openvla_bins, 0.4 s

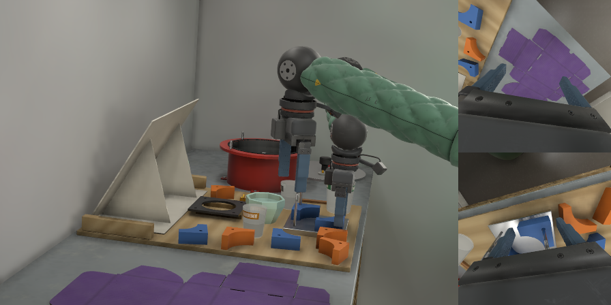R 269 154 1849, -6 98 20, -23 18 -96, 85. L 121 48 1468, -6 98 21, 19 21 -96, 110. Base. Camera 576, 7 -98 -21

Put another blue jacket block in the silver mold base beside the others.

93 110 96 125 168 136 151 128 128 128 128 128 128 255 128 128 128
